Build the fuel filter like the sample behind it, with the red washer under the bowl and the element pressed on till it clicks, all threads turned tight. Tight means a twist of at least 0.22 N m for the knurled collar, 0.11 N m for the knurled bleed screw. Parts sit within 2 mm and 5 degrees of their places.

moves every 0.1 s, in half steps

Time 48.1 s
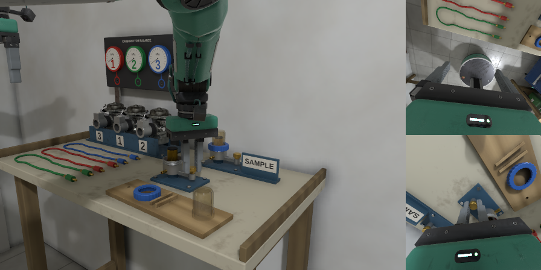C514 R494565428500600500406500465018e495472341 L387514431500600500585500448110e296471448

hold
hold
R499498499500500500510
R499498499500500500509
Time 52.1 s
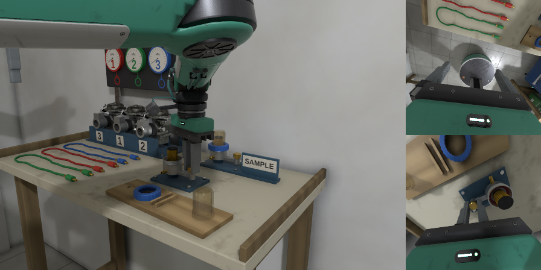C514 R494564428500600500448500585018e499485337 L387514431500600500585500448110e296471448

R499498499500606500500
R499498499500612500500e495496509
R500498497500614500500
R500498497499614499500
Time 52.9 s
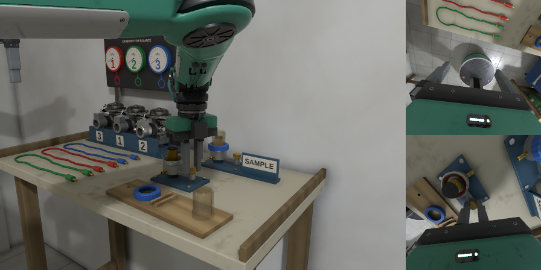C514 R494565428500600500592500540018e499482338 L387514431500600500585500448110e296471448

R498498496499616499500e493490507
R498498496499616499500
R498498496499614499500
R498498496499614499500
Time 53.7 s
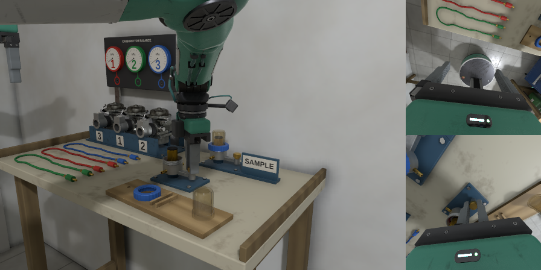C514 R494565428500600501525501403018e498478339 L387514431500600500585500448110e296471448

R497498497499614499500
R497498497497614500500e488486513
R497498497499616499500
R500498497499616499500
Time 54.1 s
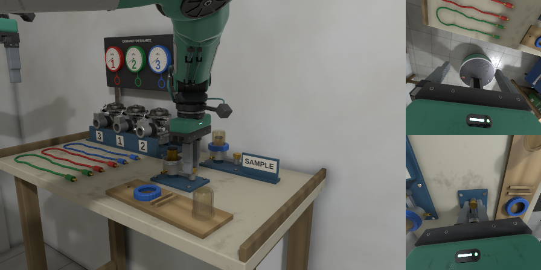C514 R494565428501600501443501418019e496474340 L387514431500600500585500448110e296471448

R501498496500612500500
R498498496500592500500
R498498496500566500500
R497498497499538501500
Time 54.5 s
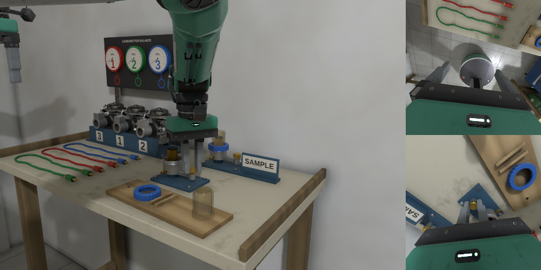C514 R494565428500600501407501464018e496472341 L387514431500600500585500448110e296471448

hold
hold
R499498499500500500510
R499498499500500500509
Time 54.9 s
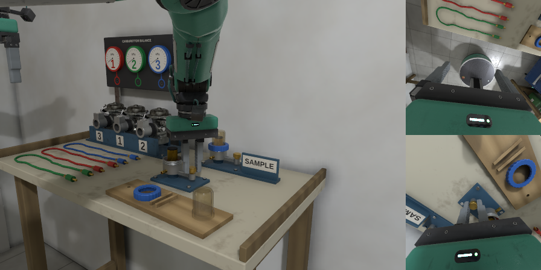C514 R494565428500600500406500467027e495472341 L387514431500600500585500448110e296471448

hold
hold
R499496499
R499484499500494500500
R500468497500488500500
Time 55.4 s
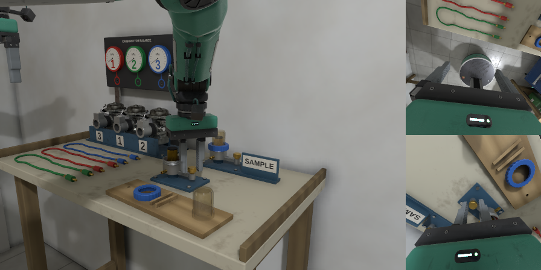C514 R494564428500600500406500465027e495472341 L387514431500600500585500448110e296471448

R500444494500476500500
R501426490500464500500
R503432473500444500500
R507452450500426500525
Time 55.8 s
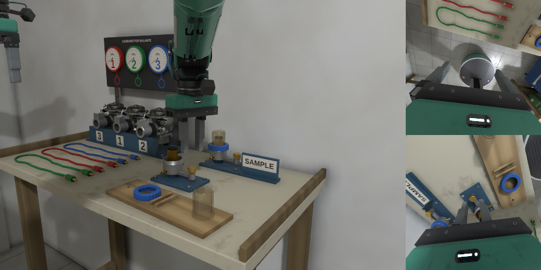C514 R494550425500600500420500441027e497466336 L387514431500600500585500448110e296471448

R510476431501412501500
R512492420501404501500e535498430
R512500417499402501500e531502432
R511498419499402501500e530506427
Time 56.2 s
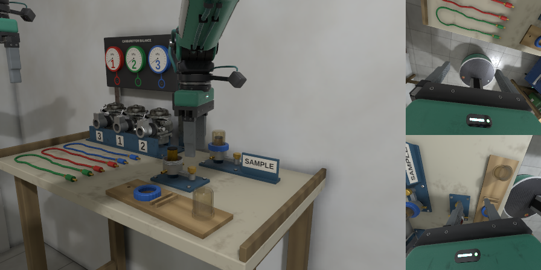C514 R497548409500600500477500403052e505464320 L387514431500600500585500448110e296471448

R511500416500400500500e528510423
R511500416500402500500e524508422
R511500421500406500500
R510504431499416501500
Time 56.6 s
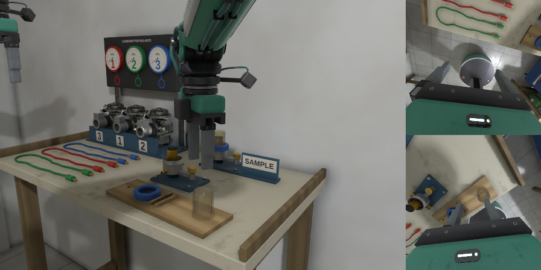C514 R500548391501600501548500412052e511466302 L387514431500600500585500448110e296471448

R507514453499444501500
R503520476500472500500
R498518490500488500500
R497510497
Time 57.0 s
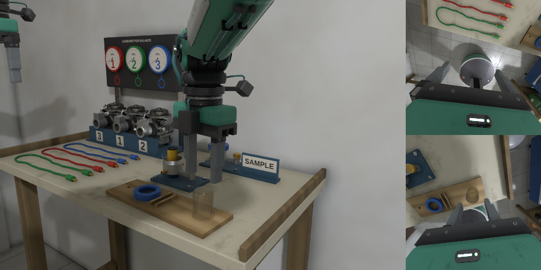C514 R501552385500600500571500430052e512469296 L387514431500600500585500448110e296471448

hold
R499500499
hold
R499498499
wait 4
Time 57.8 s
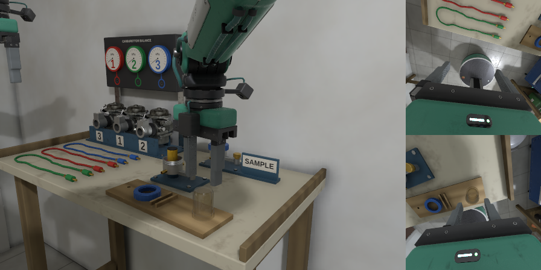C514 R501553384500600500571500429052e512469296 L387514431500600500585500448110e296471448

R497508503
R498520506
R499536504
R499546501
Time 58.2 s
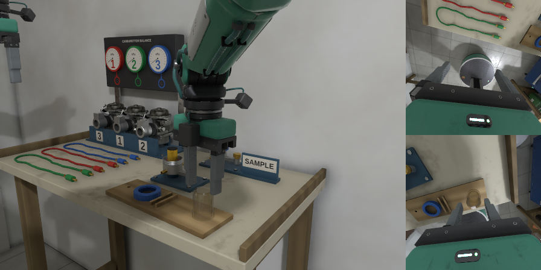C514 R501559386500600500571500429052e512471298 L387514431500600500585500448110e296471448

R499542499e500516518
R499528499e499508513
R499516499e499506510
R499508499
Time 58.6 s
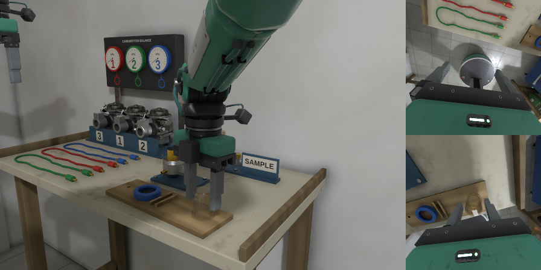C514 R501565386500600500571500429052e512473300 L387514431500600500585500448110e296471448

R499502499
hold
R499498499500500500481
hold
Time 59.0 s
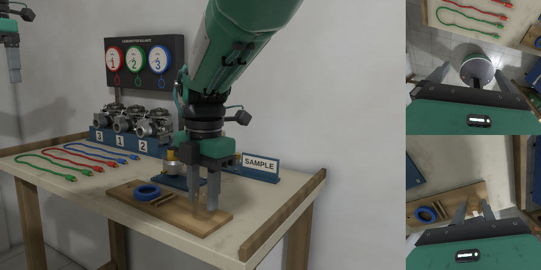C514 R501565386500600500571500429037e512473300 L387514431500600500585500448110e296471448

hold
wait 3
R499482499
R497466503
R490452520
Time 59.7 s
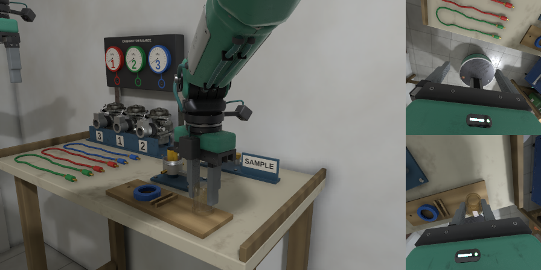C514 R501562386500600500571500429037e512472299 L387514431500600500585500448110e296471448

R480446544
R471446575
R462450600e470478597
R458452610e461478607
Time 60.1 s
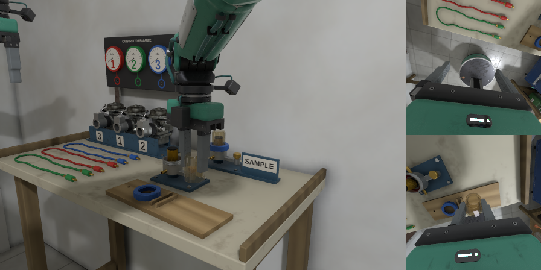C514 R495551401500600500571500429037e508468313 L387514431500600500585500448110e296471448

R457450612
R456452610
R457456606
R466470590
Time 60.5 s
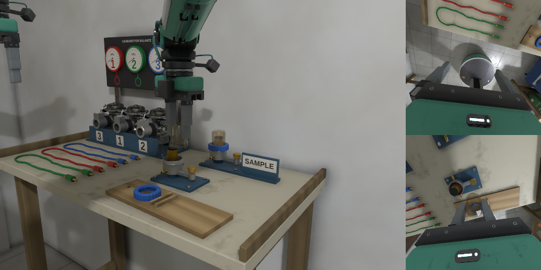C514 R486541426500600499571500429037e498465335 L387514431500600500585500448110e296471448

R473490570
R484512539
R493524517
R499522504
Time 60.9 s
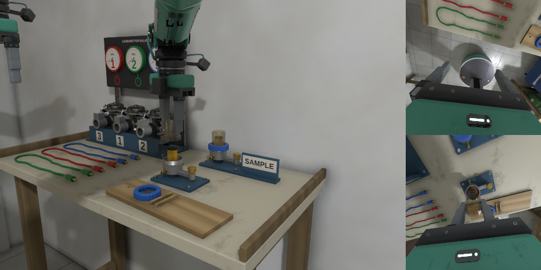C514 R482542436500600500571500429037e492468345 L387514431500600500585500448110e296471448

R501514499
R500504497
hold
hold
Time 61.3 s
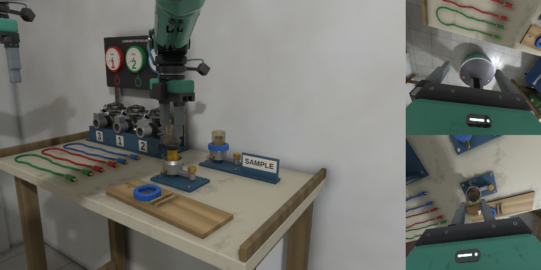C514 R482544436500600500571500429037e492469345 L387514431500600500585500448110e296471448

hold
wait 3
R501508499
R501520499
R500534497
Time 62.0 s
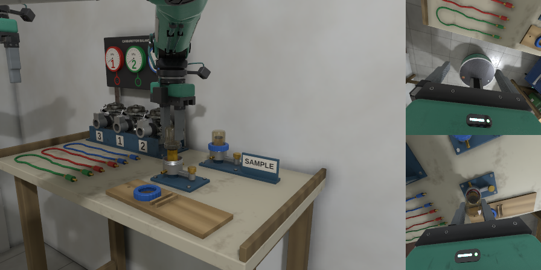C514 R482548437500600500571500429037e492470346 L387514431500600500585500448110e296471448

R500540497
R500536497
R499526499
R497518497
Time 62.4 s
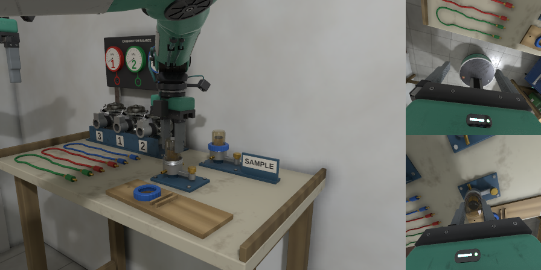C514 R482555436500600500571500429037e492474346 L387514431500600500585500448110e296471448

R500512497
R501504499
hold
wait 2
R501500499500500500517
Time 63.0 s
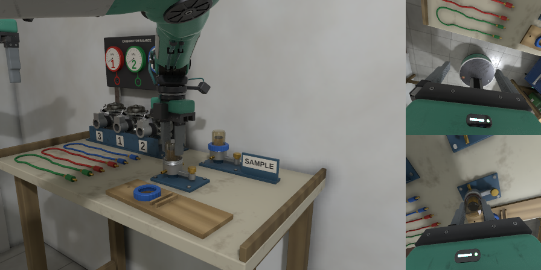C514 R482556436500600500571500429037e492475347 L387514431500600500585500448110e296471448

hold
hold
hold
R497488497
